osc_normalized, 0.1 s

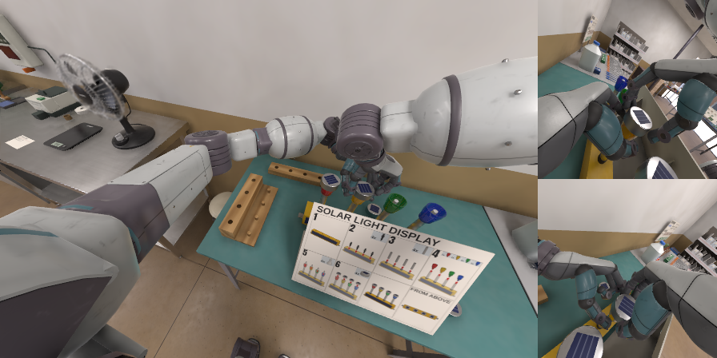R 575 -127 264, 0 0 -100, 45 -89 0, 61, tips 20 17 153, 34 98 155, 9 98 154. L 590 -124 223, -89 -11 -44, -12 99 0, 33, tips 21 -21 153, 21 -95 155, 9 -54 89. Base. Camera 159 28 691, 62 23 -75, 35 -94 0

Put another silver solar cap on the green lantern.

[0.005, 0.002, 0.050, 0.000, 0.000, 0.000, -0.08, 0.004, -0.020, 0.002, -0.001, 0.024, 0.000, 0.000, 0.021, -0.001, 0.051, 0.006, 0.025, 0.000, 0.000, 0.000, 0.42, 0.000, 0.019, 0.000, 0.002, -0.017, -0.001, 0.000, 0.000, 0.000, 0.000, 0.000, 0.000]
